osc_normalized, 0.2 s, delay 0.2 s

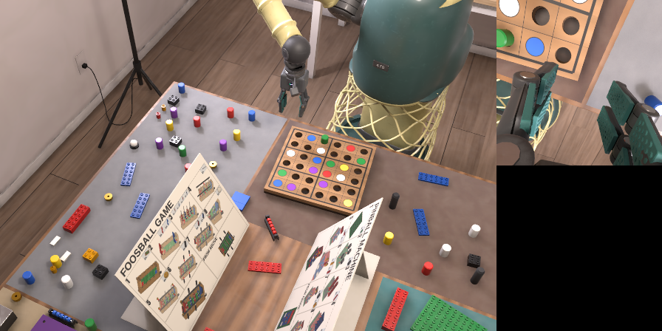R 564 -145 134, 1 2 -100, 26 -96 -2, 56. Base. Camera 1732 514 1373, -53 -38 -76, -58 81 -1

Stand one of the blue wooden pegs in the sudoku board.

[0.034, -0.280, -0.026, 0.000, 0.000, 0.000, 0.00, 0.000, 0.000, 0.000]
